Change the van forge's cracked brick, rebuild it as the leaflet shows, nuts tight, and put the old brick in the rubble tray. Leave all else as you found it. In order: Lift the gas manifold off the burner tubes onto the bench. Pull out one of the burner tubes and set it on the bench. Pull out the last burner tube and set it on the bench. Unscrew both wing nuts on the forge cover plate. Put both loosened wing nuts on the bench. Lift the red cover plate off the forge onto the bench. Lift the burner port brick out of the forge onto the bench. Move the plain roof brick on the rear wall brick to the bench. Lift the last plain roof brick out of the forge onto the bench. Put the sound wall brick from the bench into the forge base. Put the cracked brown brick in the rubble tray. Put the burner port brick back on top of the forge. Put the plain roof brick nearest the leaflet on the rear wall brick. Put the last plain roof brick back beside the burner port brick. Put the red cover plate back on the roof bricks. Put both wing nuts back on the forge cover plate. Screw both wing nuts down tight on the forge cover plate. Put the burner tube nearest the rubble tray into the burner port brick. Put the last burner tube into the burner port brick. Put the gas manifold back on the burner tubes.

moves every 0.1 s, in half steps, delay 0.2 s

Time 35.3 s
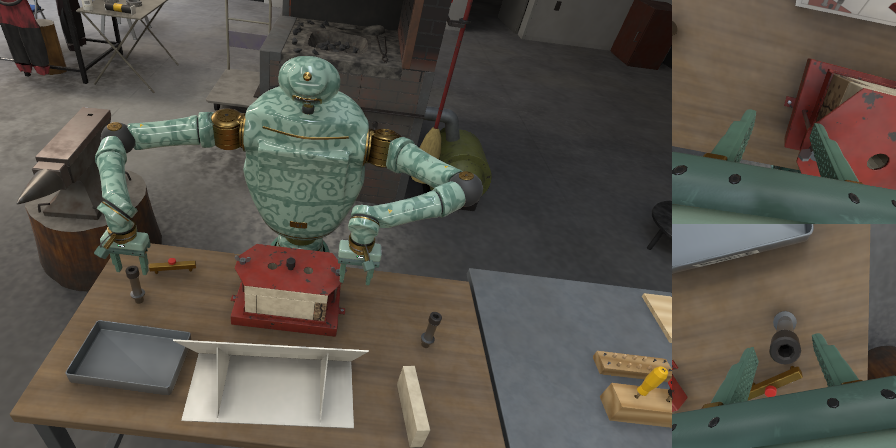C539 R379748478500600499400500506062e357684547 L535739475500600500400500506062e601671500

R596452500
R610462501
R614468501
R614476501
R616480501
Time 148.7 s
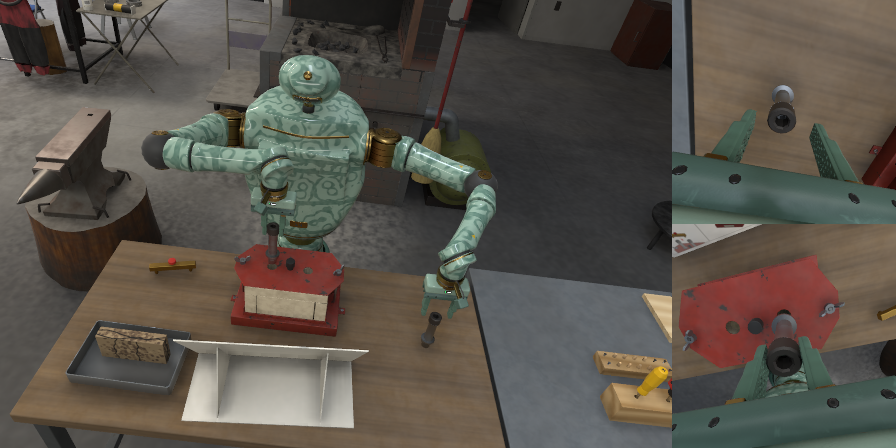C539 R476712485500600500400500506033e405661497 L591746455500600500400500506062e620681520

hold
R500500500 L500502500500500500496
R498506498502500500500 L502506500
R498508498 L502508502
R500508500 L502510502
R500508500 L500510502
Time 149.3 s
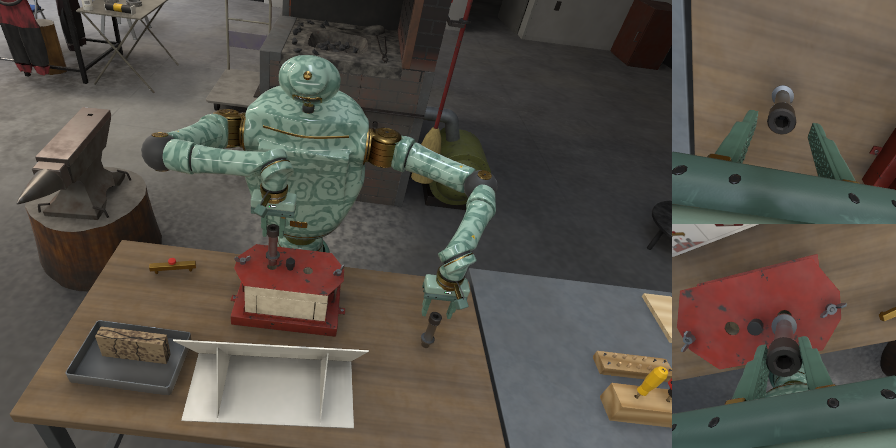C539 R475713485500600500400500505033e404662497 L592747455500600500400500506058e620681520

R500510502 L500510500
R500510502 L500510500
R500508502 L500510502
R500508502 L500508502
R500510502 L500508502
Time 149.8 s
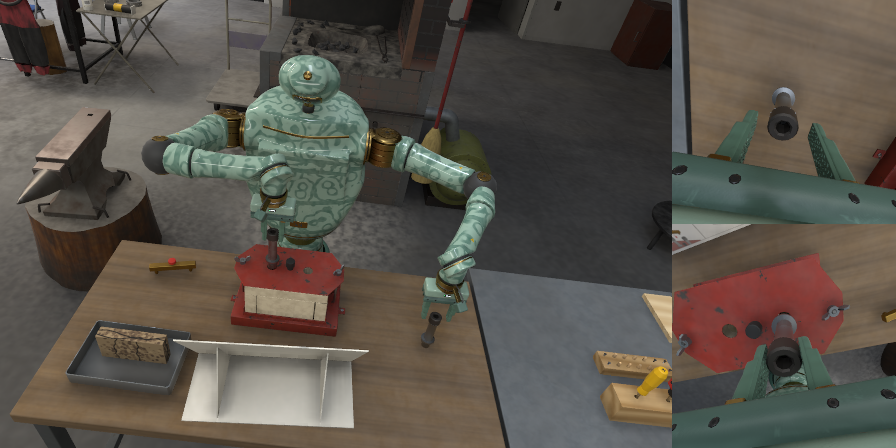C539 R475716484500600501400500506033e404664497 L592750455500600500400500506058e620682520

R498510500 L498508500
R500508500 L500508500
R500508502 L500508500
R500510502 L500510502
R500510502 L500510502
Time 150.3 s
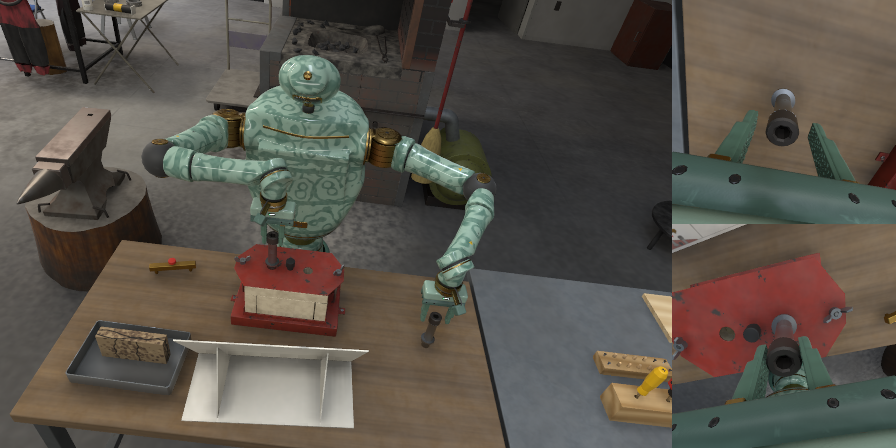C539 R475719484500600501400500506033e404666496 L592752455500600500400500506058e619683519

R500508502 L500508502
R500508502 L500504500
R500508500
R500506500
hold
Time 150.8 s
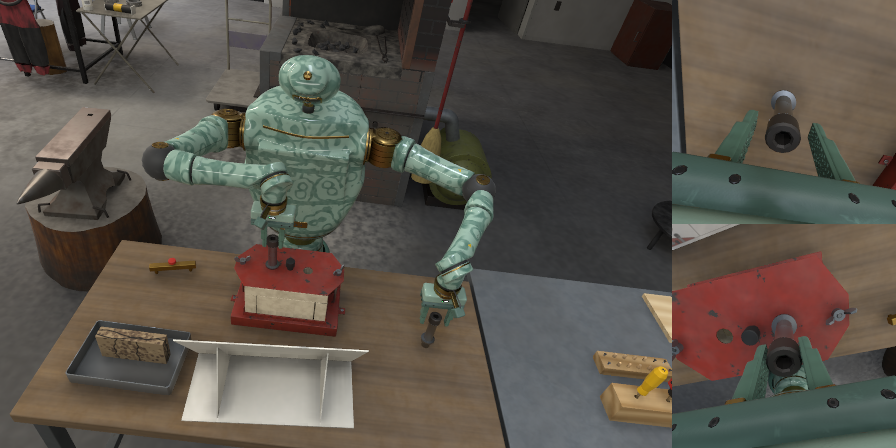C539 R476721484500600501400500506033e404668496 L592755455500600500400500506058e619684519

R498500502
hold
hold
R500502502500500500525 L500500502500500500460
L500500502500500500460
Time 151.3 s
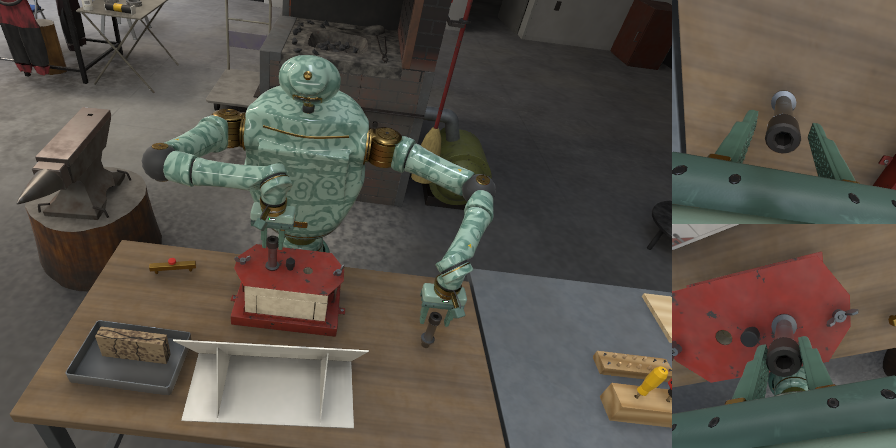C539 R475722484500600500400500506033e404668496 L592755455500600500400500506058e619684519

L500498500500500500460
L498498500500500500490
R500484500 L498498500500500500490
R500460500 L498498502500500500490
R494444502500498500500 L500490502
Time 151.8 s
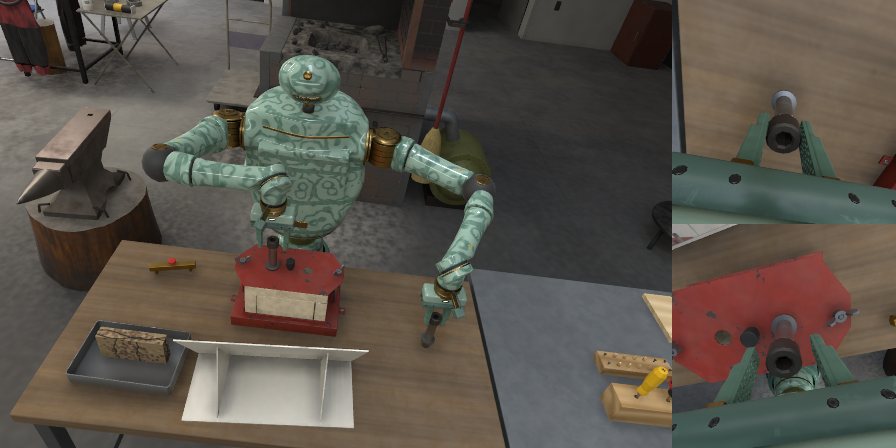C539 R475723484500600500400500506058e404668496 L592755455499600500400499506033e619684519

R484444507500492500500e491472511 L500476502
R471458512500482500500 L492452502
R453480515500472500500 L478428507
R441496518500464500500 L461410512
R435506520500462502500 L445408517
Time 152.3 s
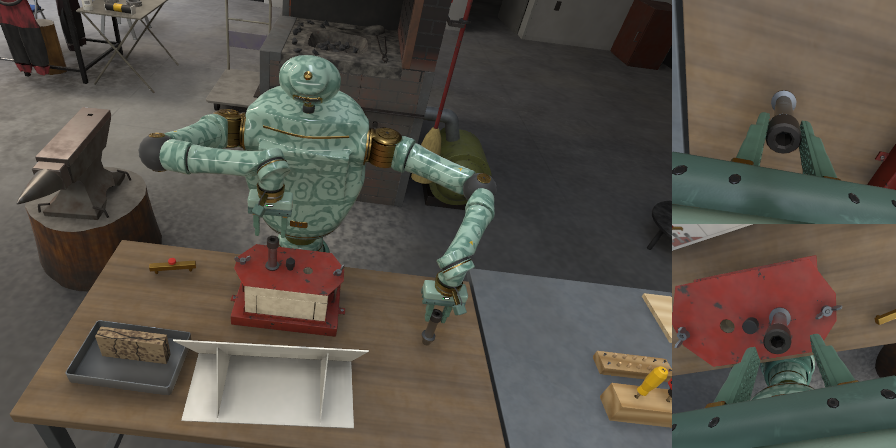C539 R473711485500600500400500499058e401662499 L592750455499600500400499506033e619682520

R435512520500462502500 L433416522
R435518520500462502500 L423424525500500500500
R435520520500462500500 L417430527
R435522520502462500500e446542537 L413436527e474458475
R437524518502460502500e448546539 L410442529500498500500
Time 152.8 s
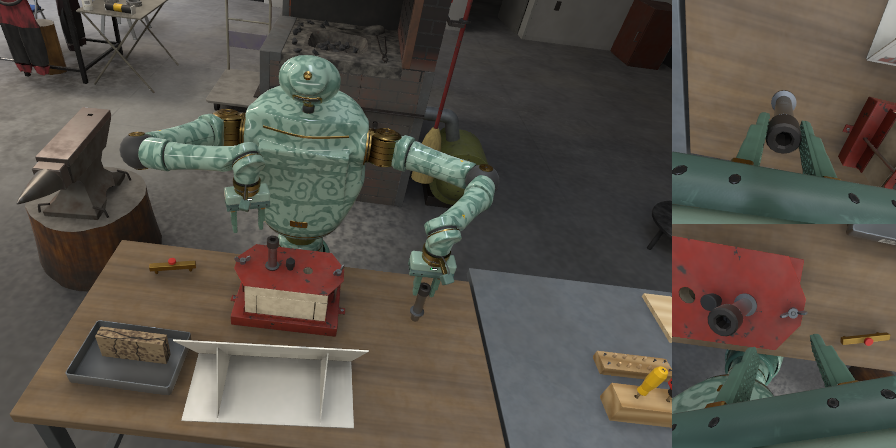C539 R456713490500600500406500466058e386668506 L577729460500600500400500506033e618675518

R437528518500462502500 L406446530
R435528520500462502500 L404452532
R435530520500462500500 L402454532
R435532520500462500500 L400458532
R437532520500462502500 L400464532
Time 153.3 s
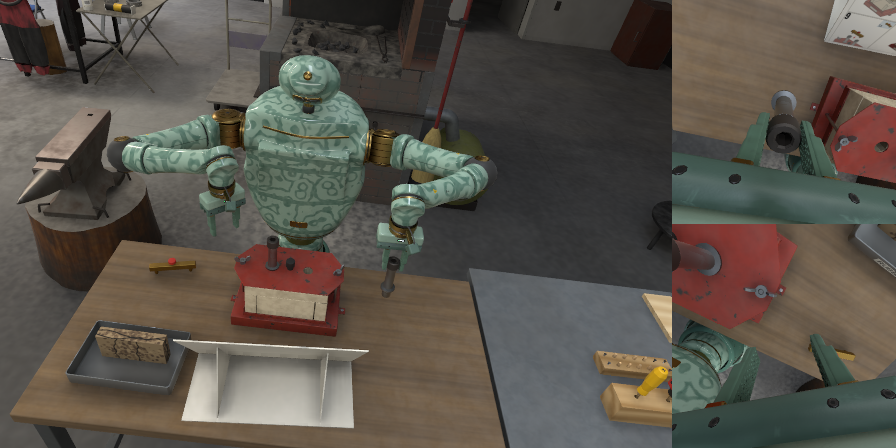C539 R439720495500600500424500435058e372678518 L554714467500600500400500505033e611664510

R437534518500460502500 L400470534
R437536518500460500500 L398474534
R435538520500462500500 L396480534
R435538520498462500500 L394486534
R435540520498460500500 L400500532
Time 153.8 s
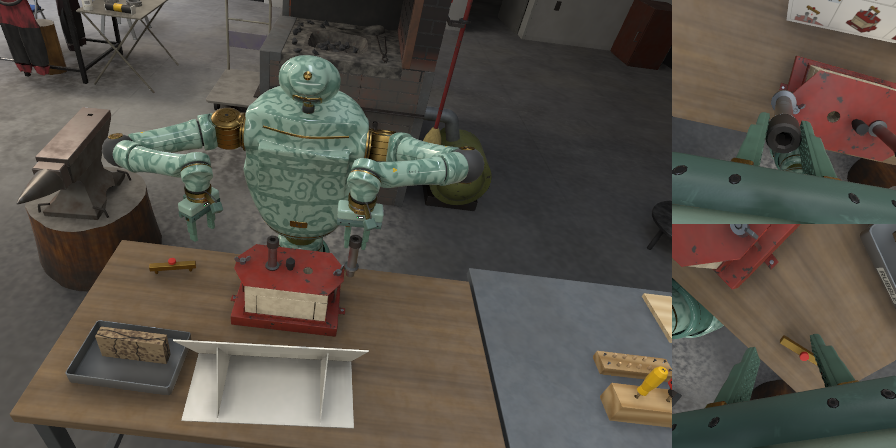C539 R423729499500600501452501412058e361686536 L528706475500600500400500505033e595652501

R437542520500460500500 L410518529498500500500
R437546518500462502500 L431530522
R437550518498462502500 L461536514
R437556520498460500500 L484530505e489526485
R437562520500460500500 L496516502e498516492
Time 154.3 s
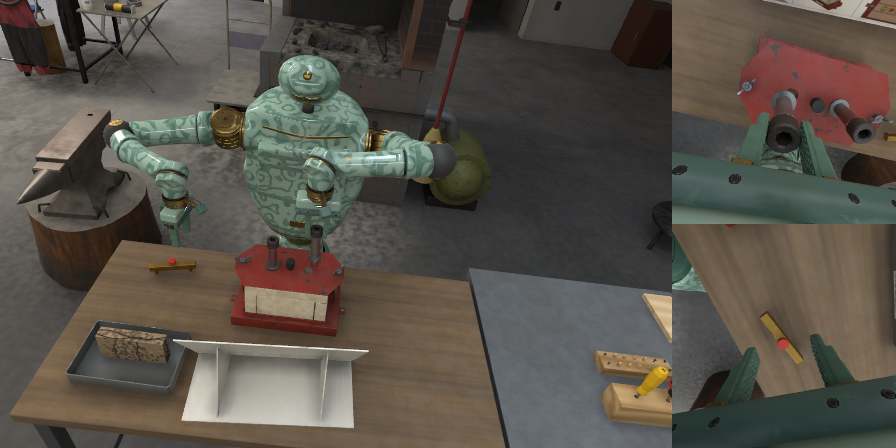C539 R405740504500600501485501401058e355686556 L504708483501600500400501506033e574647493

R443572517500466500500 Le498504498
R455584513498472500500
R471582510498482500500
R488564505
R500540502500498500500
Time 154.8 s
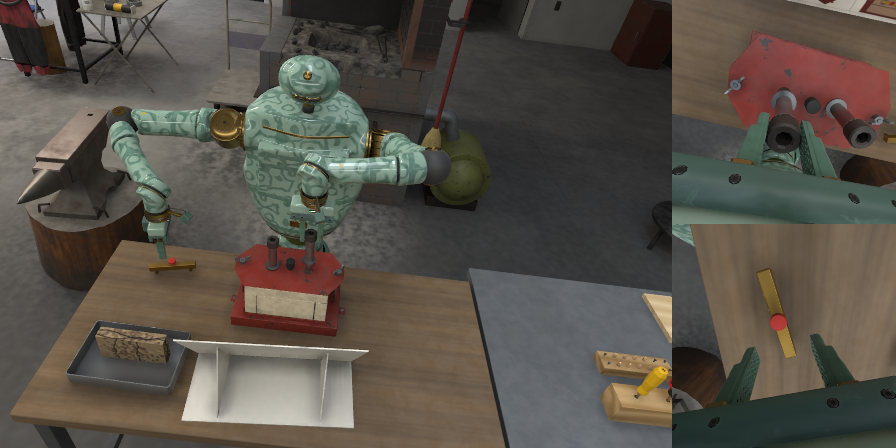C539 R390759509500600500517500401058e354681567 L502712484500600500400500505033e572650491

R502518500
hold
hold
hold
hold
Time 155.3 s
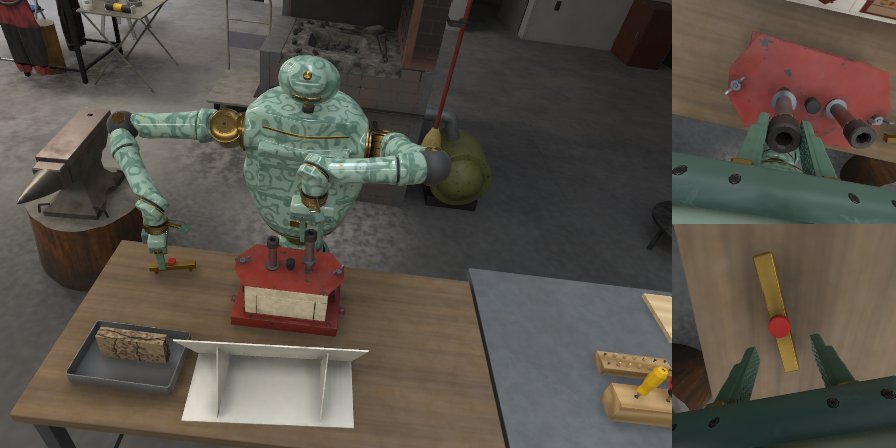C539 R389768509500600500520500402058e354684566 L502712484500600500400500505033e572650491

R502500502500500500490
R502502500 L500502502502500502500
R502506498498498502500 L500506502
R502510498 L500508500502500502500
R502512500 L500508502
R500512500 L500506502
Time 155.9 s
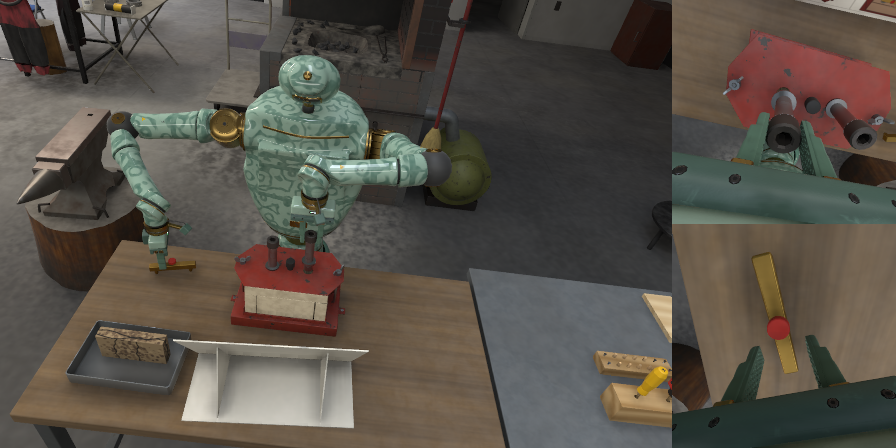C539 R389769509499600500521500402048e354685565 L502713483499600501400499505033e573651491

R500510500 L502506502
R500510502 L502506500
R500510502 L500506500
R500510500 L500506502
R500510500 L500508502
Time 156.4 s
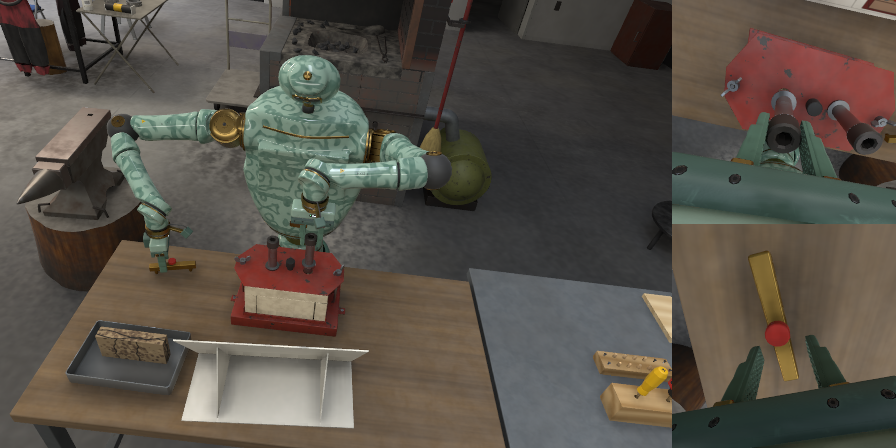C539 R389773509499600500521500402048e354686564 L502715483499600501400499505033e573653490

R500510502 L500508502
R500510502 L500506502
R500510500 L500506502
R500510500 L500506502
R500510500 L500506500
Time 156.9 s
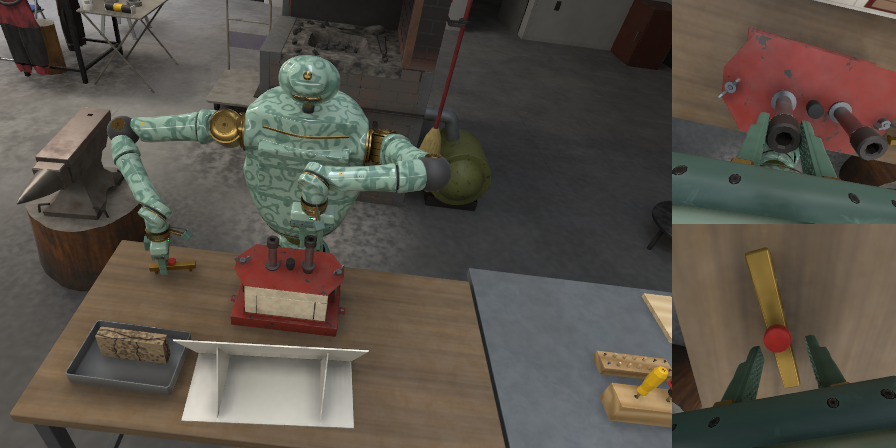C539 R389776509500600500521500402048e354688563 L502718484499600501400499505033e573654490

R500510500 L500508500
R500510502 L500508502
R500510502 L500506502
R500510502 L500504502
R500508500 L500506502
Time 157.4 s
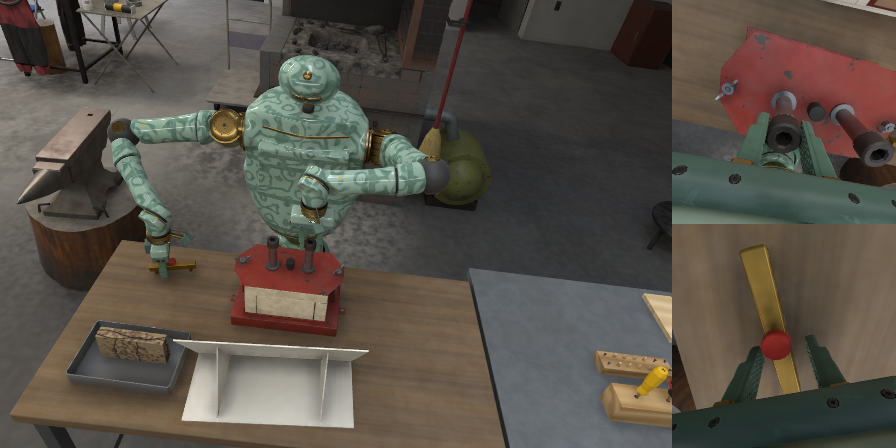C539 R389778509500600500521500402048e355689563 L502720484499600501400499505033e573656489

L500506502
L500506502
hold
hold
R500500502
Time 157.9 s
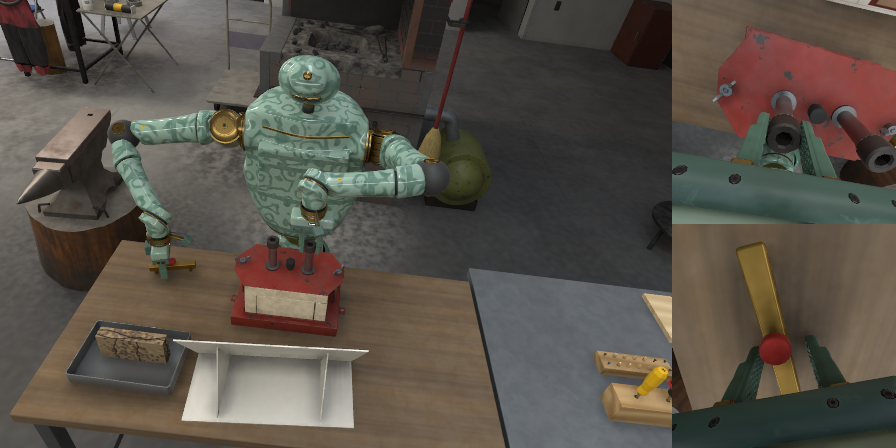C539 R389780509499600500521500402048e355690562 L502722484499600501400499505033e573657489

hold
R502500502500500500460 L500502502500500500525
R502498500500500500460
R500498500500500500460 L500500500
R500498500500500500490
R500498500500500500490
R500498500500500500490 L502476502
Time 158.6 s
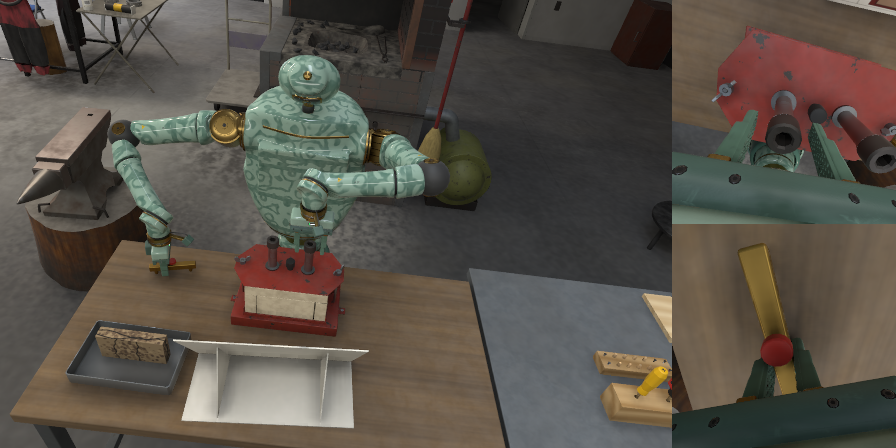C539 R389780509499600500521500402020e355690562 L502722484499600501400499505058e573657489

L502450502
R500486500 L512436501
R502468502 L530436498
R506438500 L564444496
R512410497500502500500 L594456496e584494539
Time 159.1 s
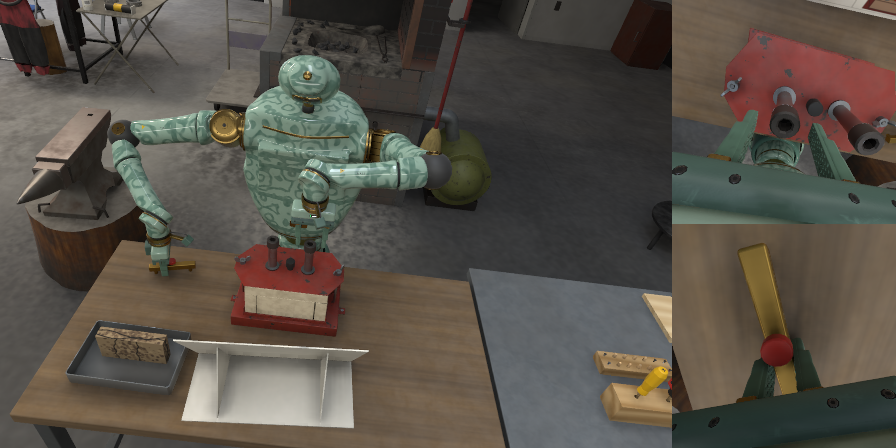C539 R389779509499600500521500402020e355690562 L503714484499600501400499506058e574652491

R522394497 L612472495
R532392494500502500500 L618482493
R541396490502504500500 L620488493
R551402487502504500500 L618492495
R561408484502504498500 L618496495
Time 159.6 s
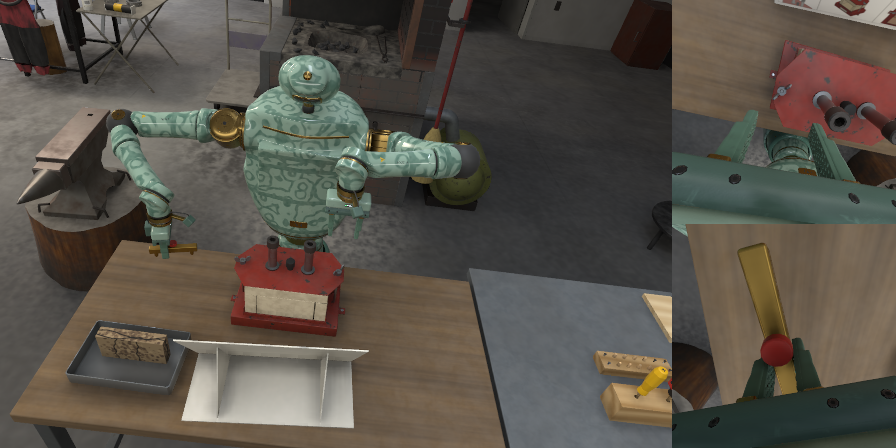C539 R393757508499600499520499402020e354683566 L526704482498600500400498505058e595650502

R569412482500506498500 L618498495
R575418479500506500500 L604500496
R581424479502506500500e526512396 L582502495500500496500
R587430477502508500500e535496386 L548500497
R591436477500508500500 L518500499
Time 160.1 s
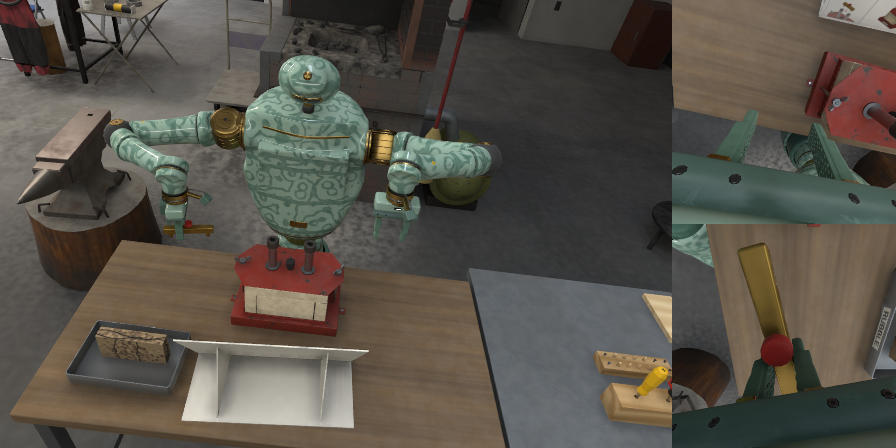C539 R409734504499600499515499401020e356687552 L555703481498600500400498506058e615658519

R595440476500508500500
R597444476500508498500
R599450476500508498500
R601456476500508498500
R603462474500508498500
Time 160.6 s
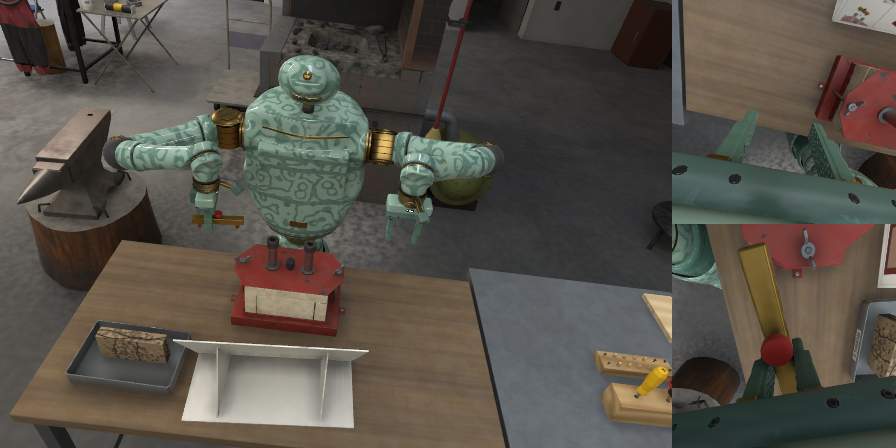C539 R433718497499600500508500400020e368681523 L561703480500600500400500506058e618660522

R603466474500508498500e586470429
R605472474500508498500
R609478473500508496500
R608490471498508496500
R603500472498508498500e594500460
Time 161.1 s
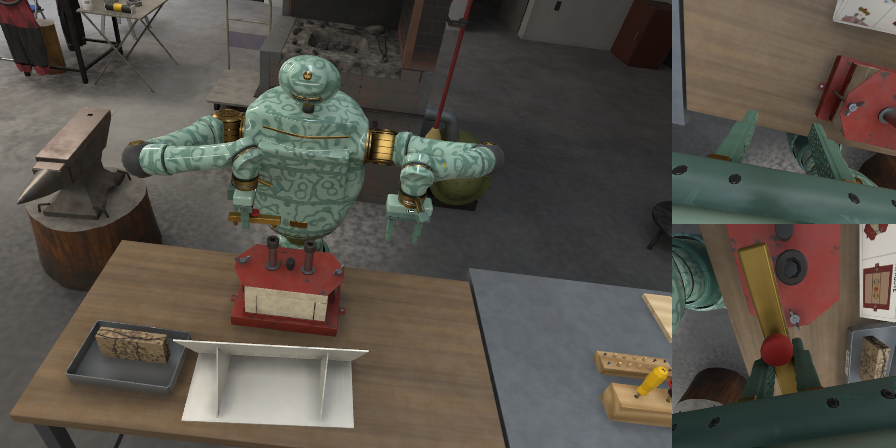C539 R459709490498600501500501400020e391671502 L561703480500600500400500506058e618660522

R579512479500506498500
R549522489500504496500
R524520495
hold
hold
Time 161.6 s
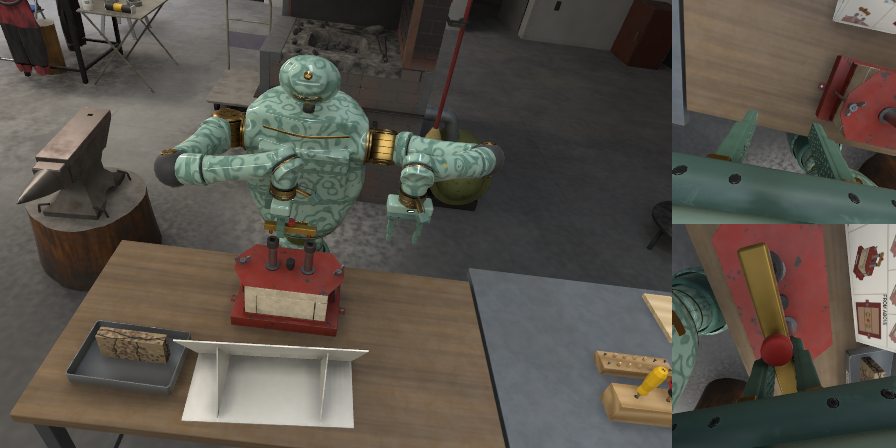C539 R482710484499600501494500400020e412670493 L561703480500600500400500506058e618660522

hold
hold
hold
R498502500
R498506500
R498508500498500500500
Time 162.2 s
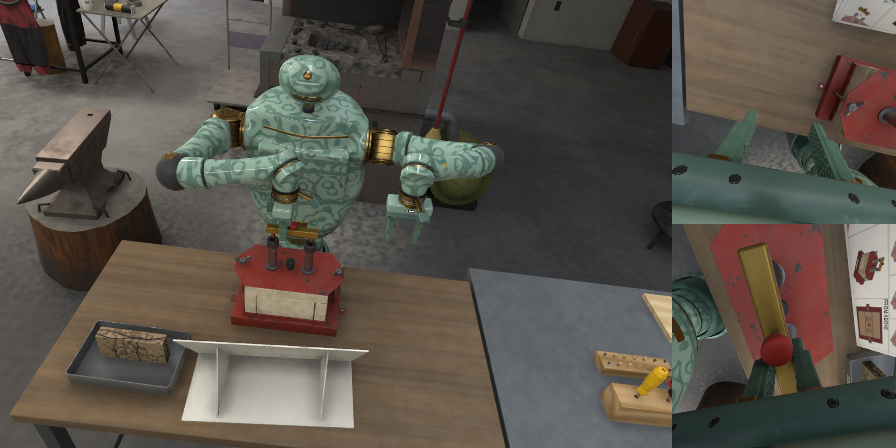C539 R483712484500600500494500400020e413672493 L561703480500600500400500506058e618660522

R500510500
R500510502
R500508502
R500508502
R500508502
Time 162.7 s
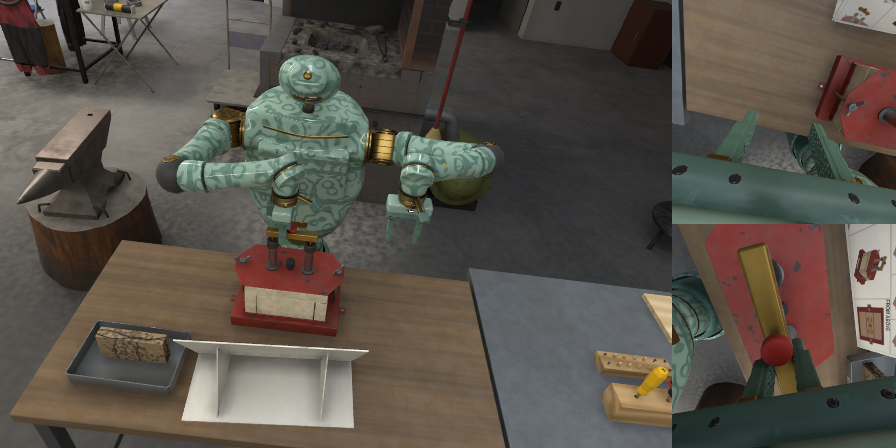C539 R482715484500600500494500400020e413674493 L561703480500600500400500506058e618660522

R500508502
R500508500
R500508500
R500508500
R500504502
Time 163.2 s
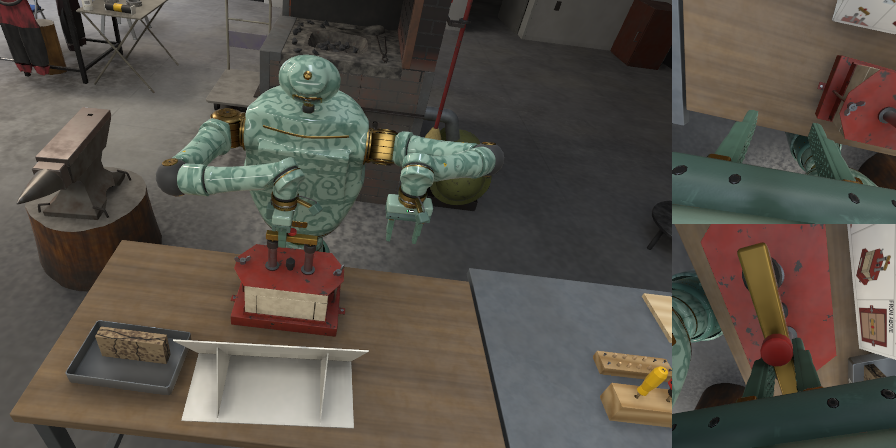C539 R482718484500600500494500400020e412676493 L561703480500600500400500506058e618660522

hold
hold
R500502500500502500528
hold
hold
hold
